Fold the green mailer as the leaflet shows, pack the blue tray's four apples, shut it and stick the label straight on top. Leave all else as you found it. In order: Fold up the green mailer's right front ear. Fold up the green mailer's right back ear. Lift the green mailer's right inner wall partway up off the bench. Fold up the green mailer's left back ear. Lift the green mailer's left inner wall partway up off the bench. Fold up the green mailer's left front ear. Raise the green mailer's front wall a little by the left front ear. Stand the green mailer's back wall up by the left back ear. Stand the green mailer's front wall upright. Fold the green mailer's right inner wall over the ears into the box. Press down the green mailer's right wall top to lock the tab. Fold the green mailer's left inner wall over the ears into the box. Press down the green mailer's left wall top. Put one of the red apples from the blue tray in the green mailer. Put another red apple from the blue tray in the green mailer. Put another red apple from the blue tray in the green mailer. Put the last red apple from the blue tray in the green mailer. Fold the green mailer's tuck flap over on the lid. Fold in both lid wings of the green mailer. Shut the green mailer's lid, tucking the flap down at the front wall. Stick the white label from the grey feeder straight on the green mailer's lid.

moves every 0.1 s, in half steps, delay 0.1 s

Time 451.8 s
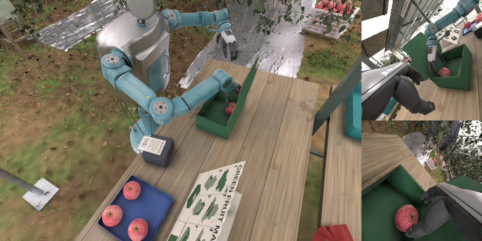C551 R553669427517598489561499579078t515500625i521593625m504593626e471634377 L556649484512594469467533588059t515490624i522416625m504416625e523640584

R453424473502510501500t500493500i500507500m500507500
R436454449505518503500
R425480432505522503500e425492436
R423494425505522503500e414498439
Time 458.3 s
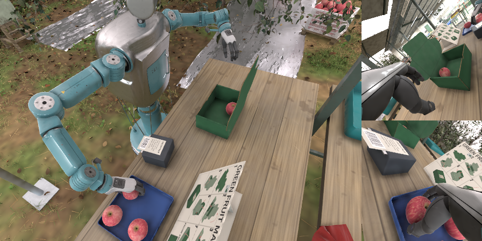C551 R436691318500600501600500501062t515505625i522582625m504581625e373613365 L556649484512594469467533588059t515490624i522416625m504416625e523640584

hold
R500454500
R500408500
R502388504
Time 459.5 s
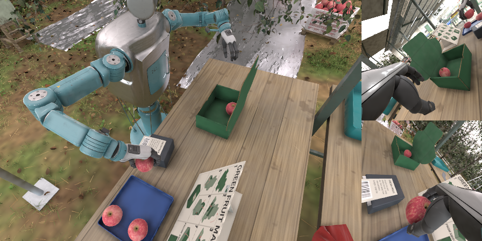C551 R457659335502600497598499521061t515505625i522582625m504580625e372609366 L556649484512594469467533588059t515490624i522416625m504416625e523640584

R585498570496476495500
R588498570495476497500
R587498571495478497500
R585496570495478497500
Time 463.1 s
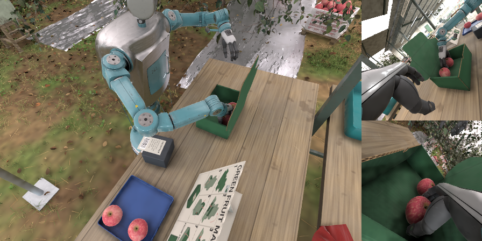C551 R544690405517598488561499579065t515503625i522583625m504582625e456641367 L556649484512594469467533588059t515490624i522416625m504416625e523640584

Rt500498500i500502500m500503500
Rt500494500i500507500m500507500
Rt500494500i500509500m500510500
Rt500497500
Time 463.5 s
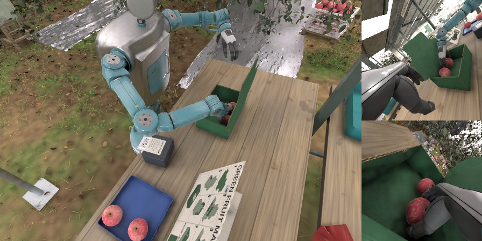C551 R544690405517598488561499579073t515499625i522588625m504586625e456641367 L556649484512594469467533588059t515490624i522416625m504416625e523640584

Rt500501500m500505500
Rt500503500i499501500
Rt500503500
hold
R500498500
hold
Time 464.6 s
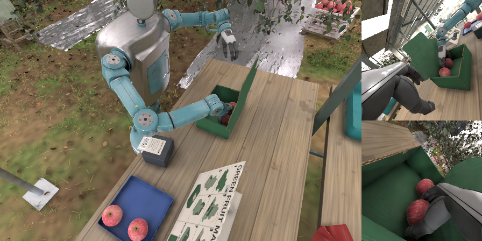C551 R543687405517598488561499579078t516500625i521593625m504593625e455640366 L556649484512594469467533588059t515490624i522416625m504416625e523640584

R483406508
R478400504502502501500
R470400494502508501500t499497500i500503500m500504500e485448480
R457424463504524501500t499493500i500507500m500507500
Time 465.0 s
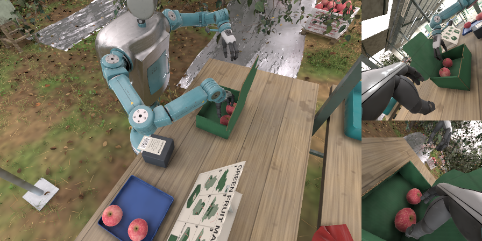C551 R539664406517598488562499578078t516500625i521594625m504593625e453629362 L556649484512594469467533588059t515490624i522416625m504416625e523640584

R442456432504542501500
R433482413507552500500m500504500
R432496408507554500500
R433504406507554500500
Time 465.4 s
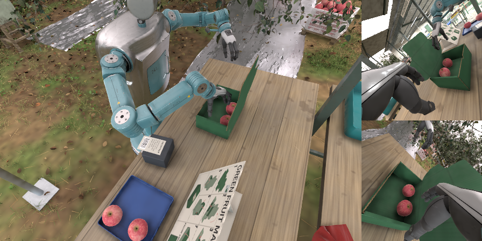C551 R526655392513598487583496556092t515493625i521601625m504600625e435626354 L556649484512594469467533588059t515490624i522416625m504416625e523640584

R436504406507554500500
R435504407508554503500
R433504406506556502500
R433504406506556502500
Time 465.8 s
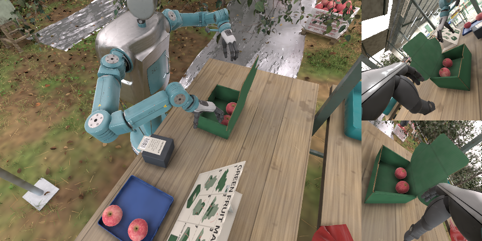C551 R512656372508599489598494519092t515493625i521600625m504600625e415624352 L556649484512594469467533588059t515490624i522416625m504416625e523640584

R433504406507554500500
R434504404507554500500
R434502404507554500500
R433504406506554502500
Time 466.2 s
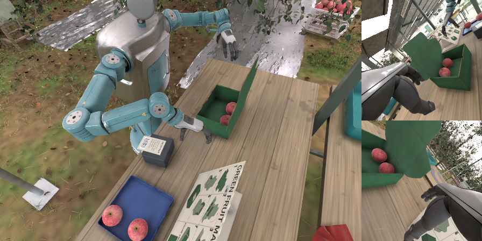C551 R498657352504600492598494479092t515493625i521600625m504600625e400620353 L556649484512594469467533588059t515490624i522416625m504416625e523640584

R433504406506554502500
R433504406506556502500
R434502404507556500500
R434504404506554499500
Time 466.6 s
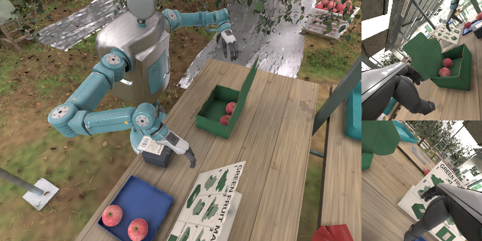C551 R484657333501600496581497442092t515493625i521600625m504600625e391617356 L556649484512594469467533588059t515490624i522416625m504416625e523640584

R433506406504550501500
R433510406504542501500
R433514406504534501500
R434522409502522501500
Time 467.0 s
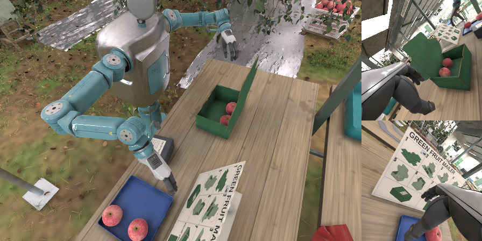C551 R470659313501600500557500418092t515493625i521600625m504600625e387615358 L556649484512594469467533588059t515490624i522416625m504416625e523640584

R434526409500512500500
R436530410
R436532410
R436534410499500502500
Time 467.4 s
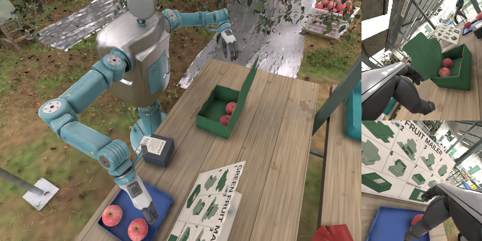C551 R458664296501600502551501414092t515493625i521600625m504600625e385615358 L556649484512594469467533588059t515490624i522416625m504416625e523640584

R441530416
R461518447
R485506480
hold
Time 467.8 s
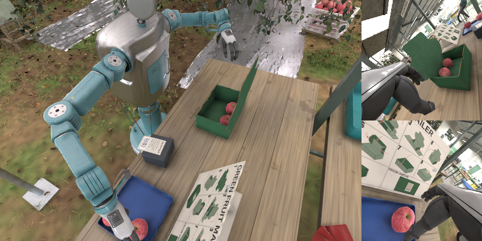C551 R446670280500600502551501414092t515493625i521600625m504600625e389617356 L556649484512594469467533588059t515490624i522416625m504416625e523640584

hold
hold
R504528505500492500500
R505554511500486500500
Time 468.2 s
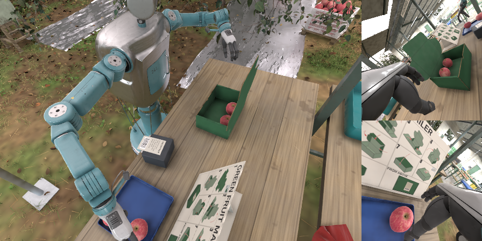C551 R446670280500600501551501414092t515493625i521600625m504600625e389617357 L556649484512594469467533588059t515490624i522416625m504416625e523640584

R505568511500488500500
R503568507500492500500
R501568503
R500564500
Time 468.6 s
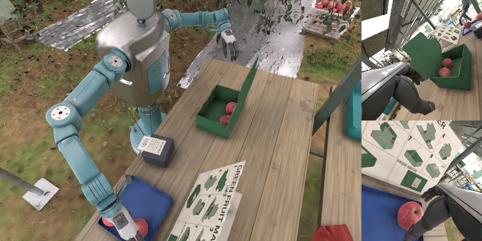C551 R447684282500600501558501418092t515493625i521600625m504600625e390620356 L556649484512594469467533588059t515490624i522416625m504416625e523640584

R500540500
hold
hold
Rt501501500i500497500m500498500
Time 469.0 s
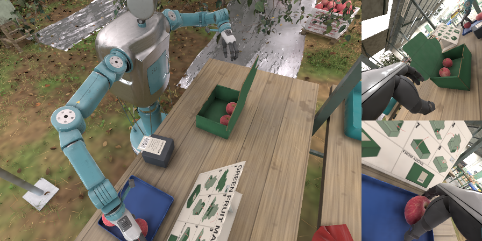C551 R447691282500600501558501418092t515493625i521600625m504600625e392622356 L556649484512594469467533588059t515490624i522416625m504416625e523640584

Rt501504500i500495500m500495500
hold
R500502500500500500500t500503500i500495500m500495500
Rt500503500i500495500m500495500
Rt500504500i500495500m500495500
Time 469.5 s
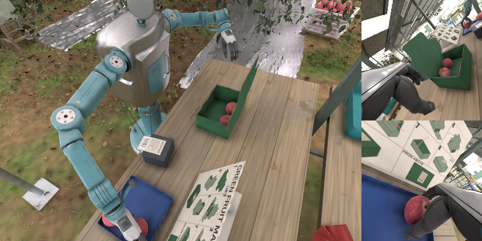C551 R447691282500600501558501418082t515497625i521595625m504595625e392622356 L556649484512594469467533588059t515490624i522416625m504416625e523640584

Ri500495500m500495500
Rt500503500i500495500m500495500
Rt500503500i500495500m500495500
Rt500503500i500495500m500495500
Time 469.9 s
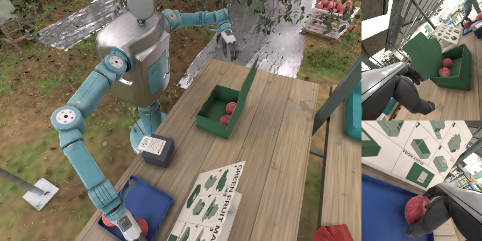C551 R447691282500600501558501418072t516502625i521588625m504588625e392622356 L556649484512594469467533588059t515490624i522416625m504416625e523640584

Rt500503500i500495500m500495500
Rt500503500i500495500m500495500
Rt499498500i501500500m500495500
Rm500495500
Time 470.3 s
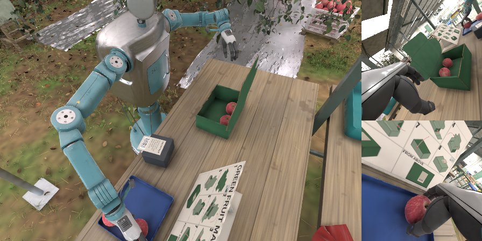C551 R447691282500600501558501418065t516504625i521584625m504582626e392622356 L556649484512594469467533588059t515490624i522416625m504416625e523640584

Rm500495500
Rt500505500i500497500m500499499
Rt500511500i499493500m500499499
Rt501516500i499491500m500497499
Rt501513500
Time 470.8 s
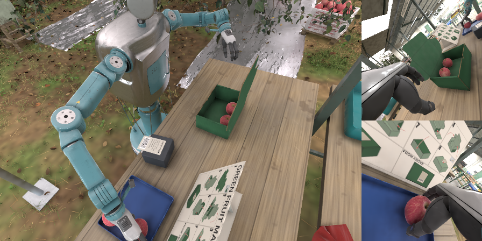C551 R447691282500600501558501418062t515505625i521583625m504581625e392622356 L556649484512594469467533588059t515490624i522416625m504416625e523640584

Rt501513500i500490499m500493499
hold
hold
R500452500m500495499
R500406500
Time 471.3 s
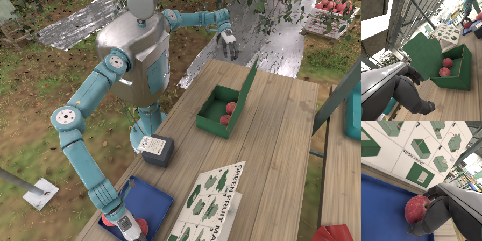C551 R447691282500600501558501418061t515505625i521582625m504579625e392622356 L556649484512594469467533588059t515490624i522416625m504416625e523640584

R501382506500498500500
R509388516500494500500
R523404537500486500500
R539426563501476498500
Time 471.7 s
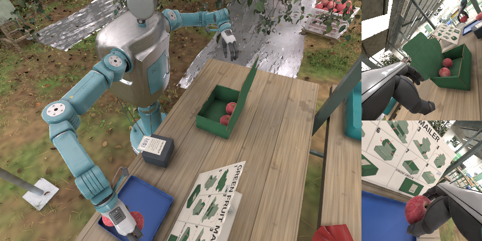C551 R448668284500600501560500420061t515505625i521582625m504579625e387617357 L556649484512594469467533588059t515490624i522416625m504416625e523640584

R550454583500468500500
R558480593500464500500
R560494597501464498500
R560498597503464499500
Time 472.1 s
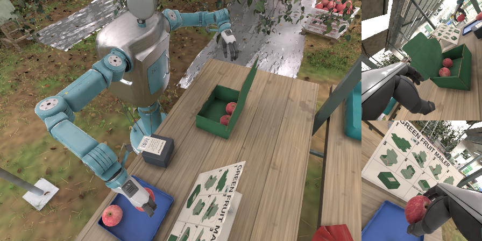C551 R461659304500600500579500438061t515505625i521582625m504579625e382612360 L556649484512594469467533588059t515490624i522416625m504416625e523640584

R559498598503462499500
R560498599501462498500
R560498599501462498500
R560498597500462500500
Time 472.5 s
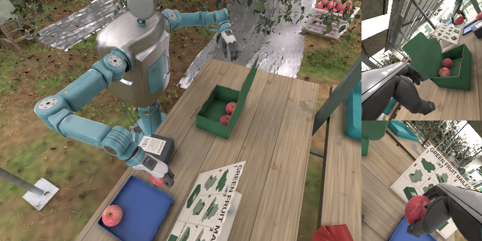C551 R473659324500600501593500462061t515505625i521582625m504579625e384613359 L556649484512594469467533588059t515490624i522416625m504416625e523640584

R560498597500464500500
R560498597501464498500
R559496598503464499500t499513499i500492499
R559496598502462501500
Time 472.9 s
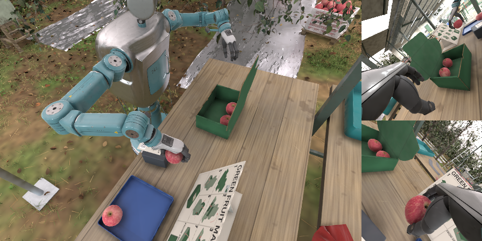C551 R486659345500600501599500488061t515505625i521582625m504579625e391617356 L556649484512594469467533588059t515490624i522416625m504416625e523640584

R560496597500462500500e558524482
R560498597501464498500
R560496597501464498500
R559500598500464500500t502513500
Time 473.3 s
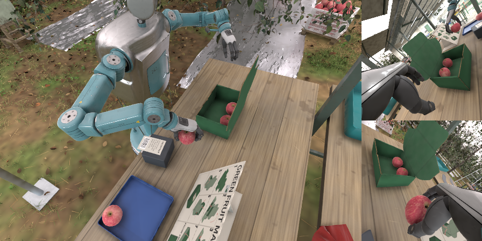C551 R496658363500600501599500511061t514505624i522581625m504579625e400621353 L556649484512594469467533588059t515490624i522416625m504416625e523640584

R559498598501462498500
R559496598501462498500
R560496597501464498500
R560498597500464500500e600514513
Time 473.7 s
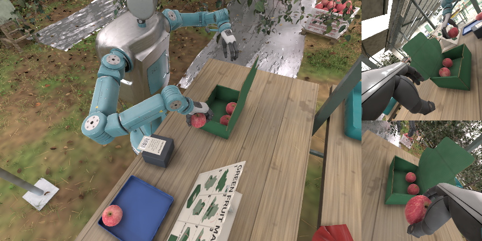C551 R511658386500600501591499541061t515505624i522582625m504579625e423629353 L556649484512594469467533588059t515490624i522416625m504416625e523640584

R559496598500464500500
R559496598500464500500
R559498598501464498500
R557498597501464498500
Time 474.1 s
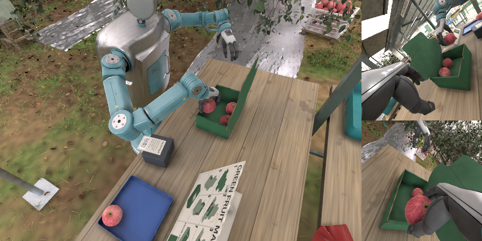C551 R523657407500600501577500563061t515505624i522582625m504579625e445631358 L556649484512594469467533588059t515490624i522416625m504416625e523640584

R557500597501466498500
R559502598500470500500
R557510597500480500500e582496561
R553514589501490498500
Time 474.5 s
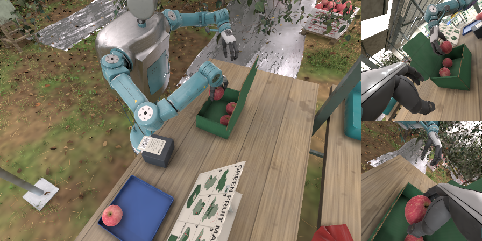C551 R535658427499600501562500578061t515505624i522582625m504579625e465631370 L556649484512594469467533588059t515490624i522416625m504416625e523640584

R532510556
R513504521
R502500501
hold
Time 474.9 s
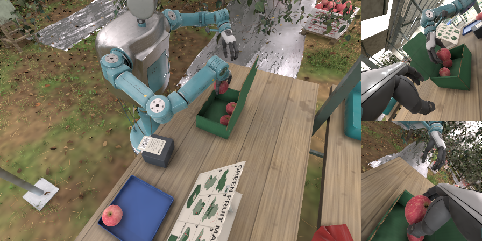C551 R540660435500600501561499579061t515505624i522582625m504579625e470632375 L556649484512594469467533588059t515490624i522416625m504416625e523640584

hold
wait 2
R499500497
hold
hold
